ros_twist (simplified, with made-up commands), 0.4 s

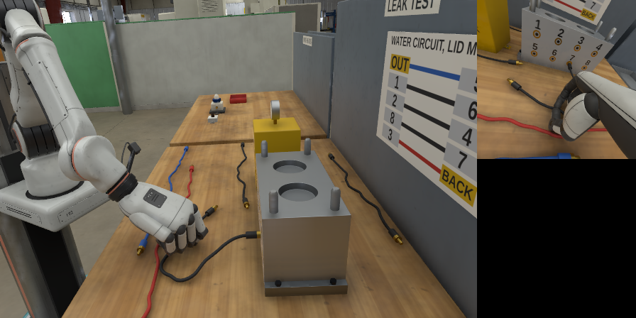R 617 -54 -3, -5 25 -97, 99 16 -1, 0, tips 25 56 154, 26 76 156, 9 64 89, -15 61 79, -32 60 72. Base. Camera 1045 -530 464, -45 81 -38, 88 47 -6

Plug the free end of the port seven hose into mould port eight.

twist: {linear: {x: 0.002, y: 0.001, z: 0.006}, angular: {x: 0.00, y: 0.00, z: 0.00}}
gripper: {position: 0.015}
thumb: {thumb_x: -0.004, thumb_y: -0.051, thumb_z: 0.010}
index: {index_x: -0.008, index_y: 0.054, index_z: 0.007}
middle: {middle_x: 0.000, middle_y: -0.003, middle_z: 0.036}
ring: {ring_x: 0.001, ring_y: -0.009, ring_z: 0.033}
little: {little_x: 0.002, little_y: -0.008, little_z: 0.028}
cmd_vel: {linear: {x: 0.000, y: 0.000}, angular: {z: 0.000}}
